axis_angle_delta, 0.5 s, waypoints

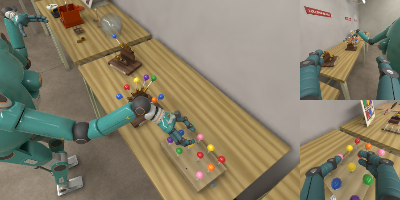R 692 -552 993, 65 -57 -50, -65 -76 1, 42, tips 0 -30 146, 12 29 147, -12 28 146. L 230 354 1116, 53 -85 -7, -84 -51 -18, 126, tips 0 75 145, 12 -74 147, -12 -74 147. Base. Camera 368 -861 1690, 28 59 -76, 90 -43 0

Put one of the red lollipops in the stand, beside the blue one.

right position: 0.8 -5.8 -5.0; rotation: 0.42 -0.09 -0.90 7.4; gripper: 4.2; thumb: 0.0 -0.1 0.0; index: 0.0 0.0 0.0; middle: 0.0 0.0 0.0
left position: 0.0 0.0 0.0
base: 0.0 0.0 0.0
